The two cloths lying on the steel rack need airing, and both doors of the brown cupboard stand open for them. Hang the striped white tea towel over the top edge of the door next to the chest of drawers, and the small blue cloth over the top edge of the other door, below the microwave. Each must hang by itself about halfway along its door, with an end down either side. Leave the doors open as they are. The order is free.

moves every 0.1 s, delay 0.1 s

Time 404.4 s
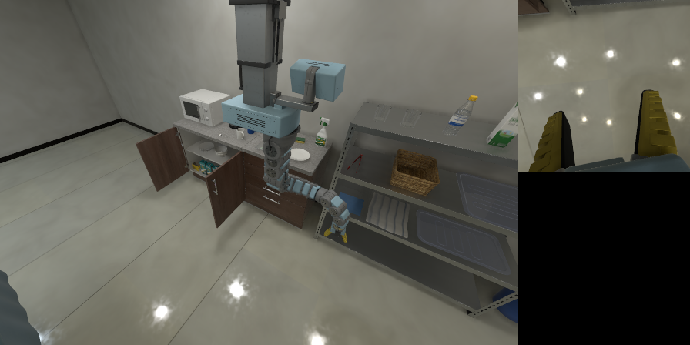C538 R629777428510599504592493462092e583706467

hold
R497500502501504498500
R494501504502511495500
R490502508504520492500e479504511
R488501510507528489500e467510513
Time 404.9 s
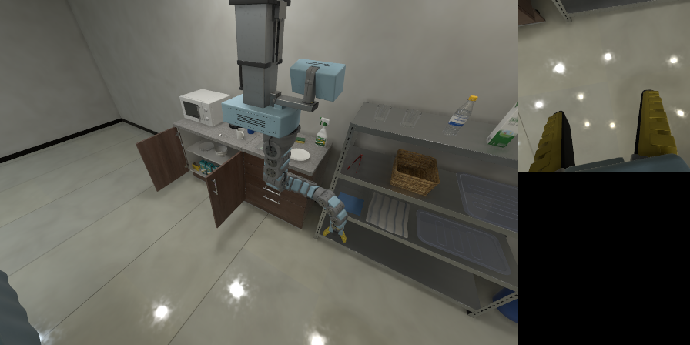C538 R626778430518598506583488446092e578706470

R485501511509531488500e461510515
R485501511511531487500e461508514
R485501512513530487500e461507514
R485501511514530488500e461507514
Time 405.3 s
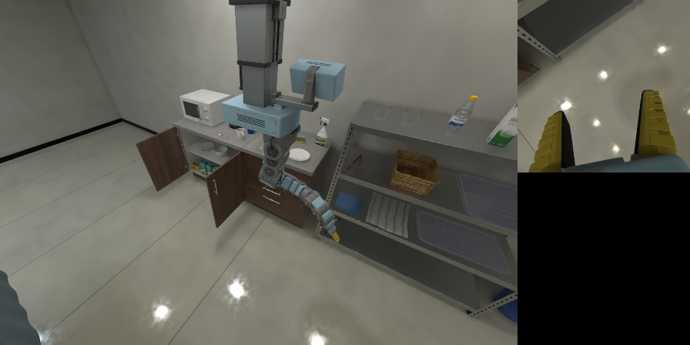C538 R621778435537593508552487416092e566709475

R487501510513525490500e467507511
R490500507511519492500e477503509
R495500504507512494500e487502506
Re494501503
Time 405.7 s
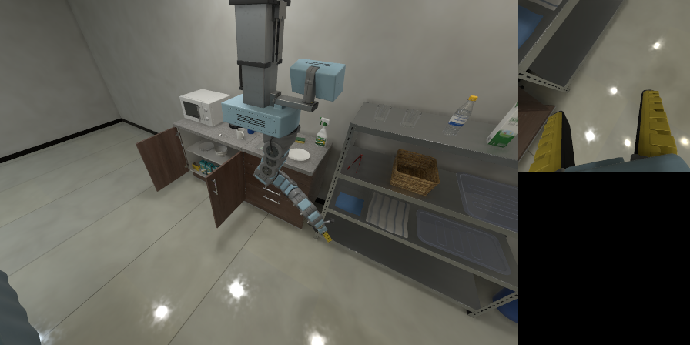C538 R615778438553585509519499402092e552711479

hold
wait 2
R499500500
hold
B504500503
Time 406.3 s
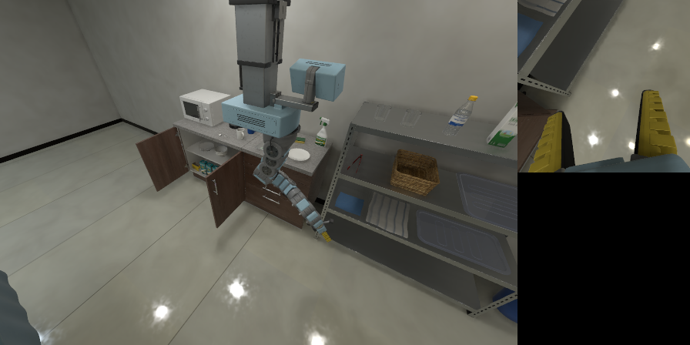C538 R615778438554584509517500402092e551712480

B510500509
B516500515
B522500521
B529499527
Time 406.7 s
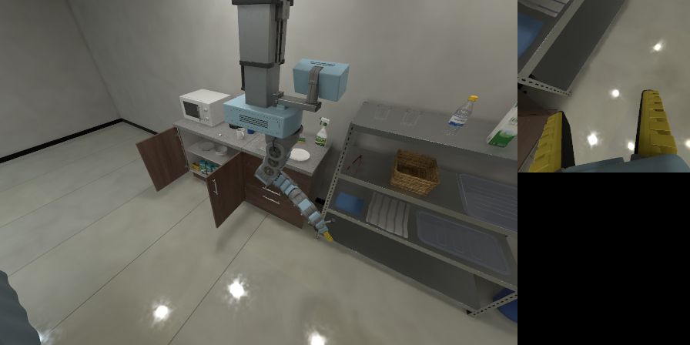C538 R620778439553584511521500402092e555712479

B535499532
B541498536
B546496541
B550494545
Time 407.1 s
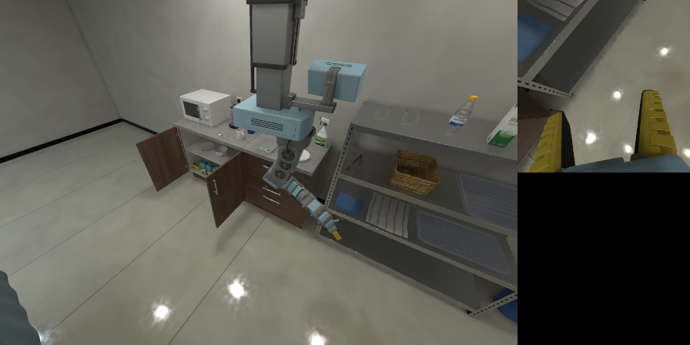C538 R636778443552584516531500405092e568711474

B555492549
B559489552
B562485554
B565483557
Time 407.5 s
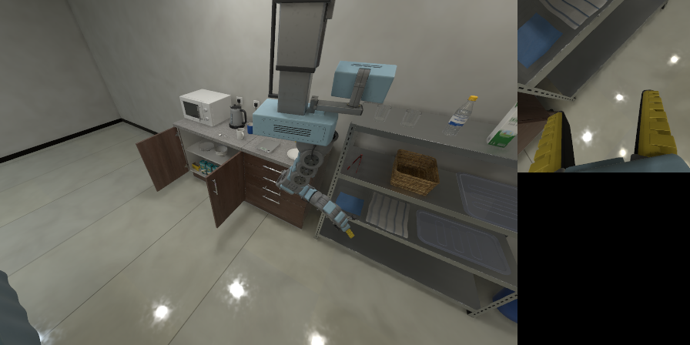C538 R654778446549584523543500410092e581711469

B566480559
B566475559
B565472559
B564470559
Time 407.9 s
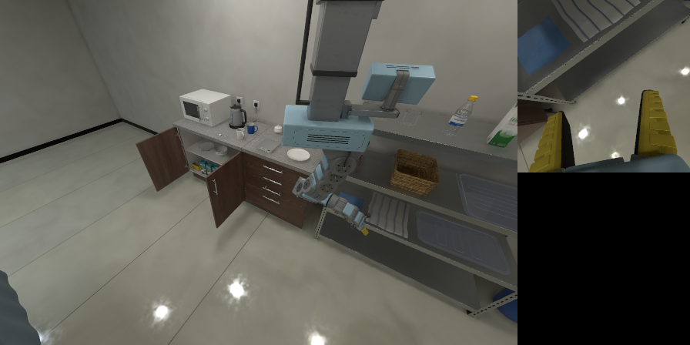C538 R677778450544584531558499419092e601711459

B561468558
B557466557
B553464555
B549464552
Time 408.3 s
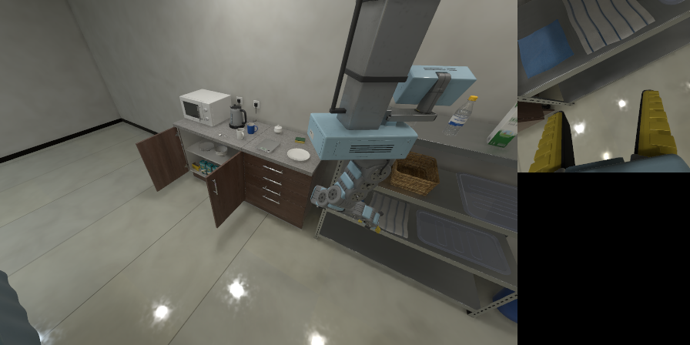C538 R697778453538584539572499431092e620711448

B544466549
B539467545
B534468541
B529471537
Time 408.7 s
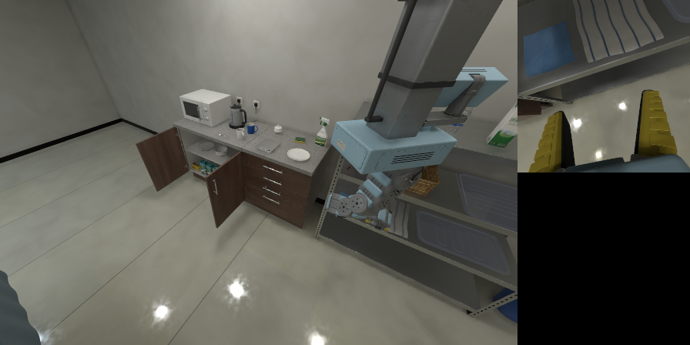C538 R711778455531584545583500444092e638711436

B524475532
B520478526
B515482521
B510487515
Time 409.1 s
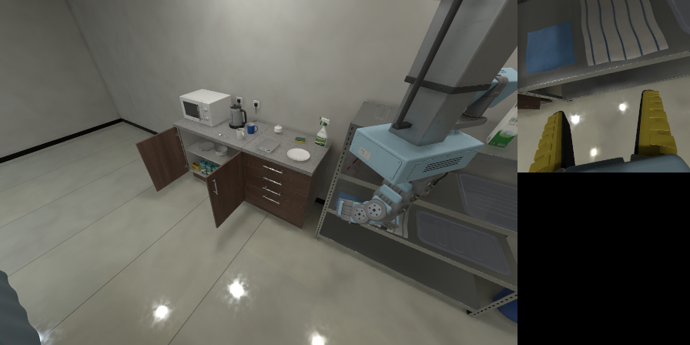C538 R717778455527584547587500451092e644711432

B506493509
hold
hold
hold
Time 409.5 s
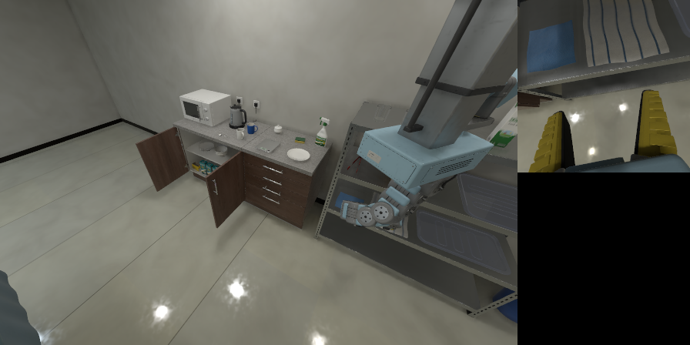C538 R719778456525584548589500454092e647712430

R500500500
hold
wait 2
R500505500e500505500
R500513500e500513500
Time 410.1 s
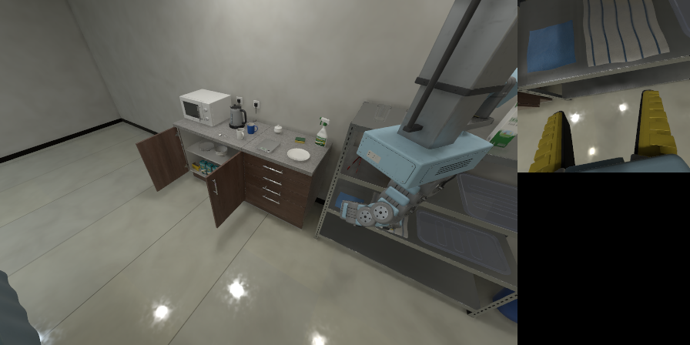C538 R719778456525584548589500454092e647712430

R500520500e500520500
R500524500e500523500
R500526500e500524500
R500524500e500522500
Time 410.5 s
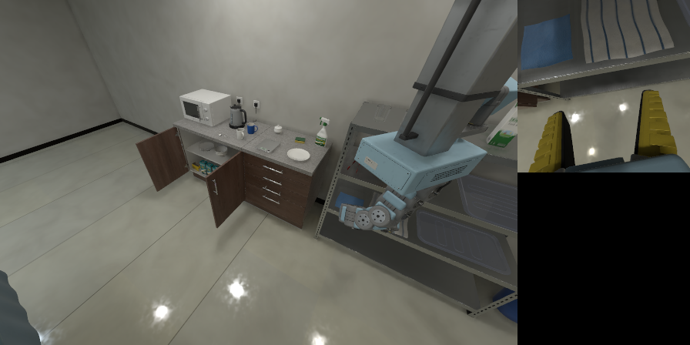C538 R719788456525584548589500454092e647722430

R500518499e500518500
R500510500e499513500
R500503500
hold
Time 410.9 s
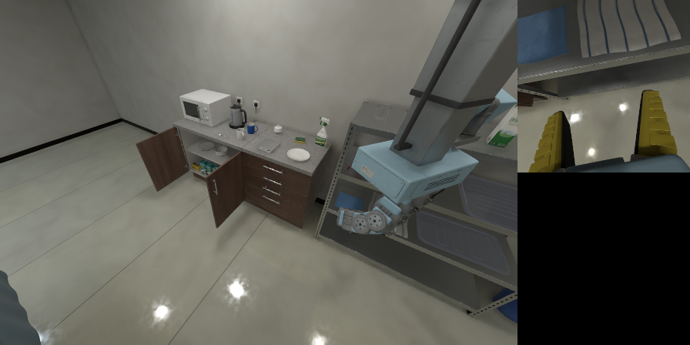C538 R719795456525584548589500454092e647728430

hold
R500501500
hold
R508503505
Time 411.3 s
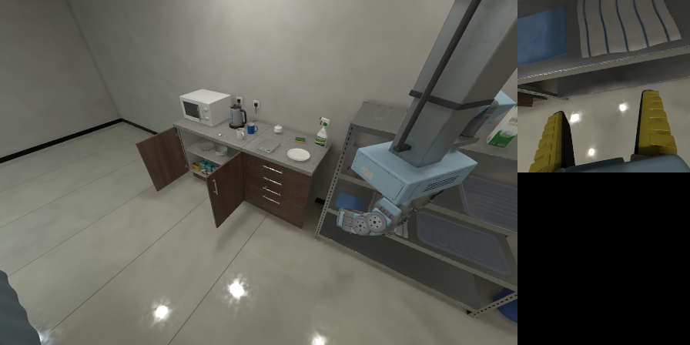C538 R719795456525584548589500454092e647728430

R521508515501501500500
R534510522501502499500
R540512526501502499500
R544513526502502499500
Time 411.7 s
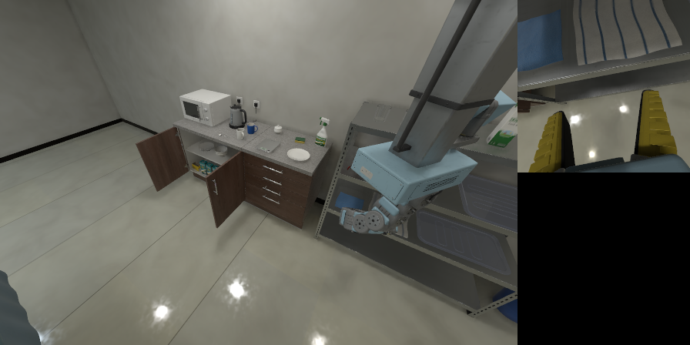C538 R727798462526583549588500453092e655730434

R544513527502503499500e540513507
R543512527502503499500
R541513526502502499500
R538511524502502499500
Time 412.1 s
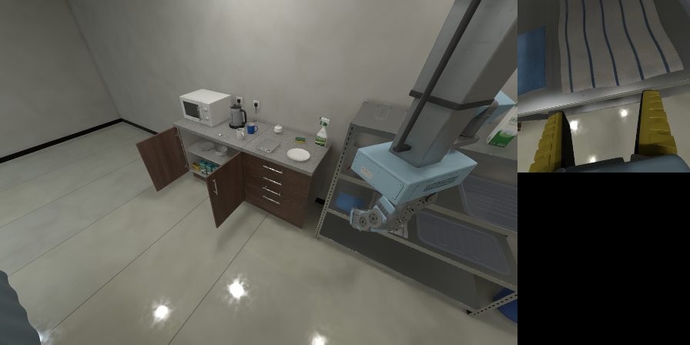C538 R748806476528582549586501450092e678736439

R531509519
R519506512501501499500
R509502504
hold
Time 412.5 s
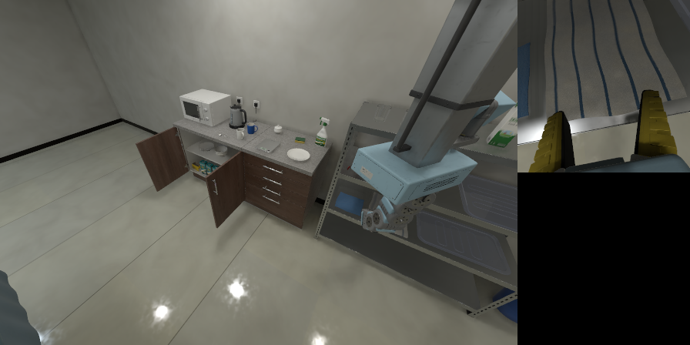C538 R760809483530582549585500448092e688737439

R500499500
hold
R504505505
R508515513501499499500
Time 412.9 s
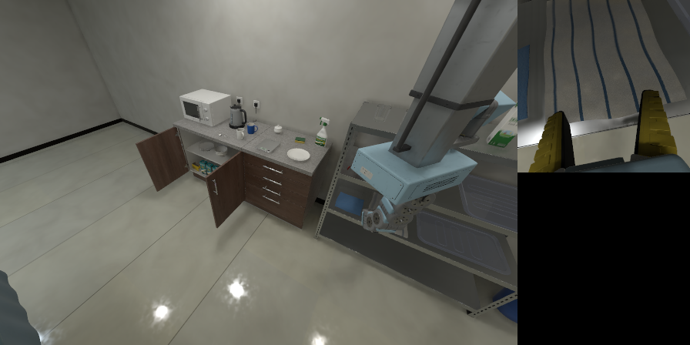C538 R760810483530581550585500448092e689737438

R511521518501498499500
R511522518
R510520514501499499500e527509489
R506518508
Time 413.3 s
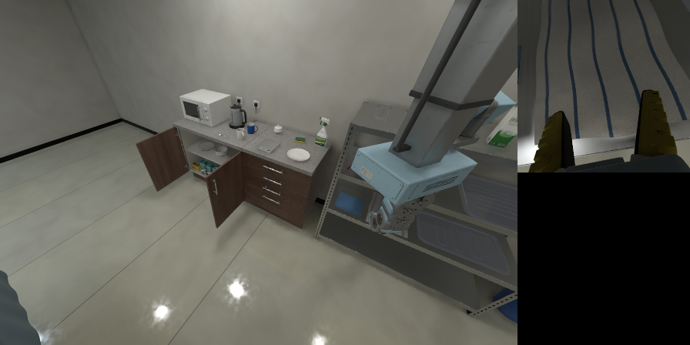C538 R765819491530581551586500449092e701741435

R502516503
R501514502
R499511500500500500491
hold
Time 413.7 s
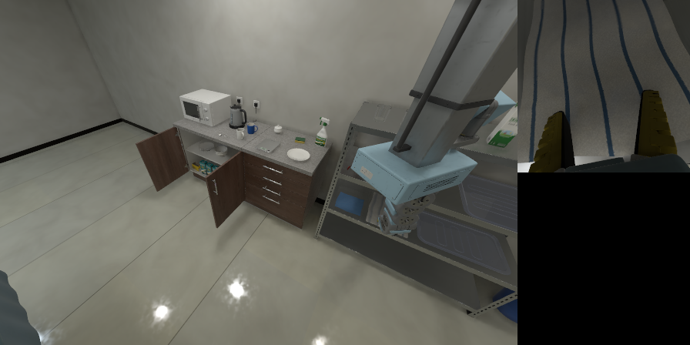C538 R766826493530580551586500450092e708742432

R498501498500499501485
hold
R498503498500500500490
R497503498
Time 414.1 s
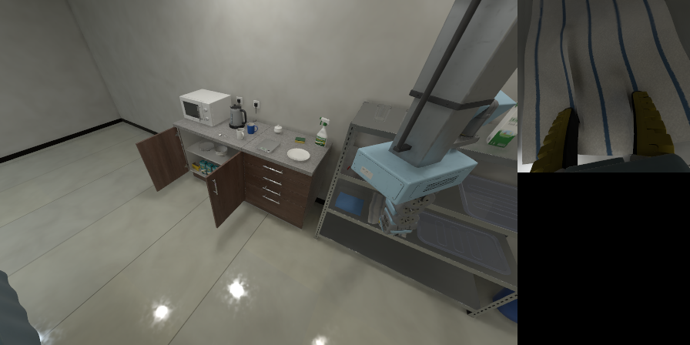C538 R767825492530580552587500450072e707742432

R497503498500500500490
R498503498500500500490
R497503498500500501490
R497503497499500501490
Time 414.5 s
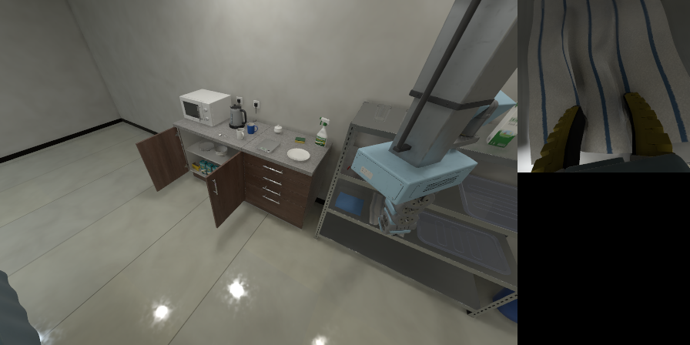C538 R766825492530580552587500450055e706742432

R497504498499500500490
R497504499500500500490
R497504498500500500490
R497504497500500500490
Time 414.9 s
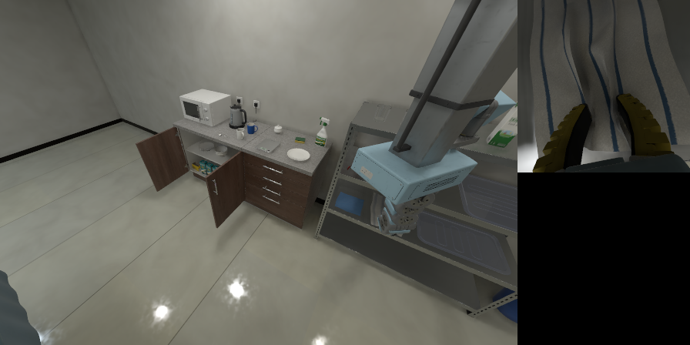C538 R766825491530580551586500450041e705742432

R497503498500500501490
R497503498500500501490
R498503498500500500490
R497503499499500500490
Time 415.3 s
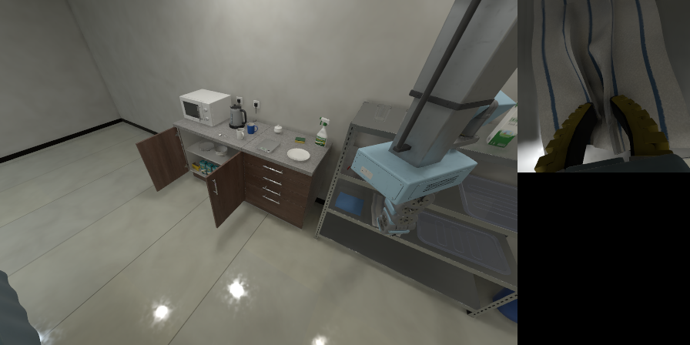C538 R766825490530580552586500450020e704743432

R497503499499500500491
R498502499500500500492
R498502498
hold
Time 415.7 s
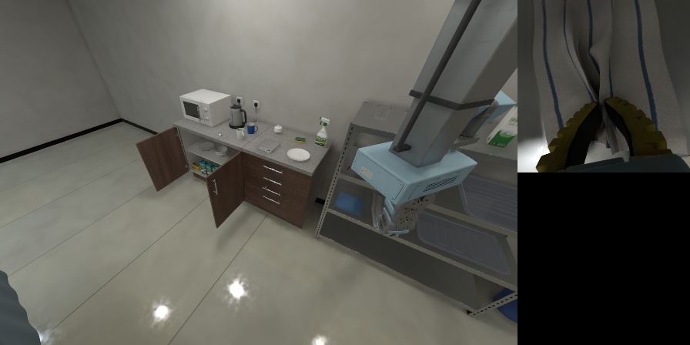C538 R765825490530580551586500450006e704743432

R499502499
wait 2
R499502498500500500505
R499502498500500500495
R498502498
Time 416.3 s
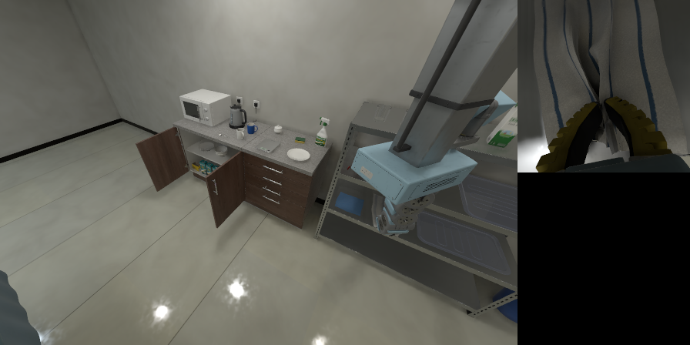C538 R765825490530580552586500449012e703743432

hold
R499502498
R499502498
hold
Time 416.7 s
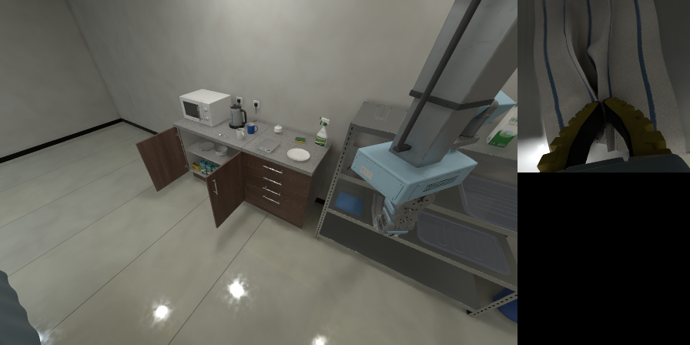C538 R765825490530580552586500449002e702743432

R499502498
hold
hold
hold
R498492496499499500500
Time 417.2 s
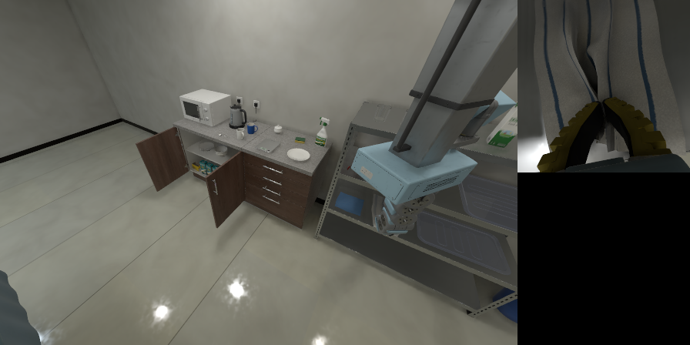C538 R764825489530580552586500449002e702743432

R495482492
R492474490e475489513
R491469488499500501500e476482516
R488470483e475483513
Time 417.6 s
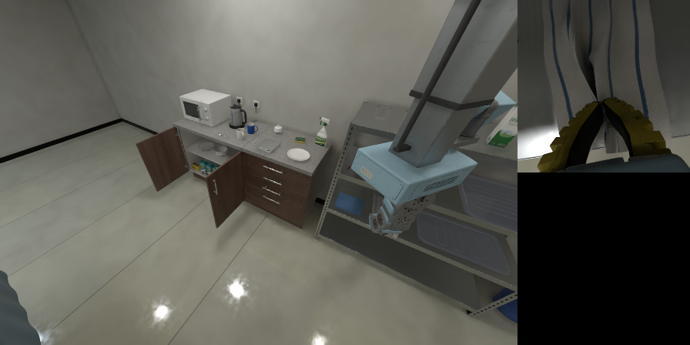C538 R762816485530580551587500450001e692739437

R484474478499501501500e473487508
R479479475498501501500
R479483475498501501500
R482489480498502502500
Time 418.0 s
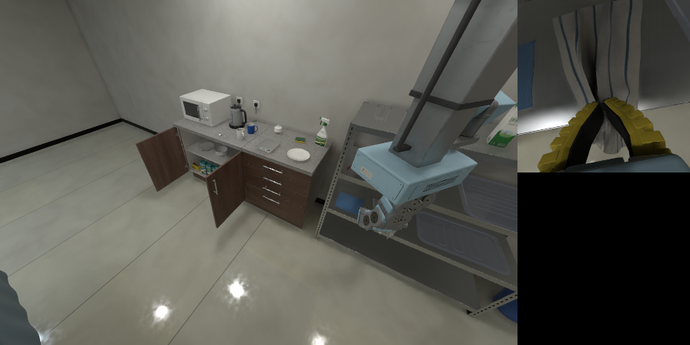C538 R754804475529581550586500449001e679733439

R490496488
hold
hold
hold
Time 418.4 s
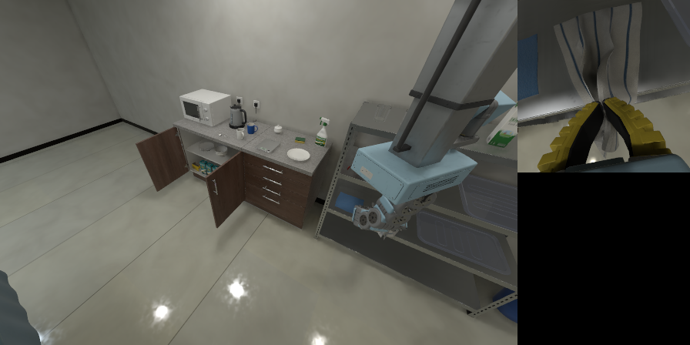C538 R750802471529583548585500448002e676732440

hold
hold
hold
hold
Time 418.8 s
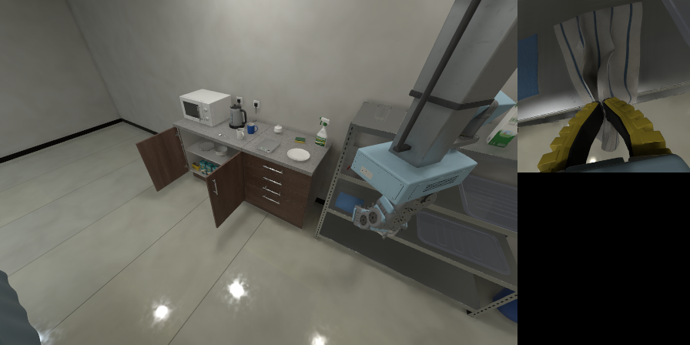C538 R750802471529583548585500448002e676732440

hold
hold
hold
hold
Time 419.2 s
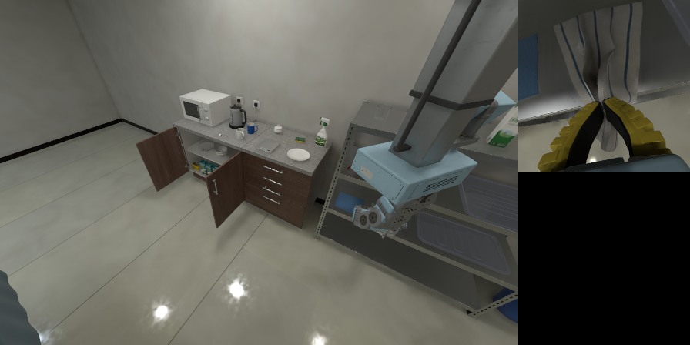C538 R750802471529583548585500448002e676732440

hold
hold
hold
hold
